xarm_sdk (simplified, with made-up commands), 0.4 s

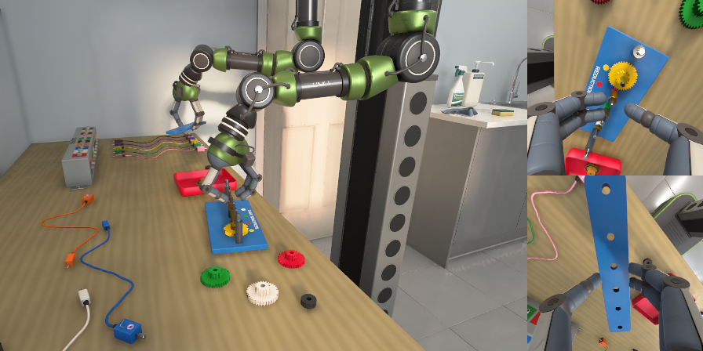R 423 -368 145, -2 1 -100, -77 64 2, 33, tips 0 -26 145, 12 25 146, -12 25 146. L 436 168 77, -9 -1 -100, 99 15 -9, 23, tips 0 20 129, 12 -19 131, -12 -20 131. Base. Camera 649 807 374, -38 -86 -33, -92 40 2
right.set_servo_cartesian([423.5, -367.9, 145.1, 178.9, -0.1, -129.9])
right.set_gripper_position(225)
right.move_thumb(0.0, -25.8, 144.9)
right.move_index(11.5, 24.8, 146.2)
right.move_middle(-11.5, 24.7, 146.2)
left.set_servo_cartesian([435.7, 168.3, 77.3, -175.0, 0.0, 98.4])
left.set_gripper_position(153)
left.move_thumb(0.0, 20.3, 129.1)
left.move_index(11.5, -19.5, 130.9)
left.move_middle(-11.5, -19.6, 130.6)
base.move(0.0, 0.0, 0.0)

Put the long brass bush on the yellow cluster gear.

right.set_servo_cartesian([423.7, -367.9, 145.6, 178.9, -0.1, -129.9])
right.set_gripper_position(124)
right.move_thumb(0.0, -5.7, 137.9)
right.move_index(11.5, 8.1, 140.9)
right.move_middle(-11.5, 6.7, 140.3)
left.set_servo_cartesian([434.1, 157.9, 33.4, -175.2, 0.0, 97.1])
left.set_gripper_position(154)
left.move_thumb(0.0, 20.7, 129.0)
left.move_index(11.5, -19.6, 130.8)
left.move_middle(-11.5, -20.1, 130.6)
base.move(-0.1, 0.1, 0.0)
